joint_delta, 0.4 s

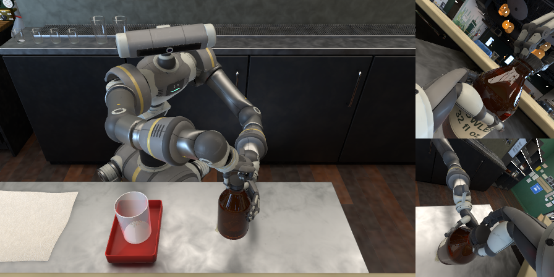R joints -48 145 85 50 131 -86 -63, 754 -218 207, 0 0 -100, 16 99 0, 40, tips 12 12 105, 20 64 106, 5 64 106, -8 33 56, -18 33 50. L joints 84 7 -64 74 -143 13 -76, 755 -210 101, 0 -100 -8, -100 0 0, 81, tips 13 12 102, 18 -91 103, 3 -89 106, -10 -89 102, -24 -83 88. Torso joints 161. Camera 1132 -704 838, -56 55 -62, 71 71 0

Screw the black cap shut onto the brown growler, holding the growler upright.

R500500500500500500500482t502527494i498486497m500486496r500500498l500500498 L501500499500502502501494t496481502i499514503m501514501r501506501l500504502
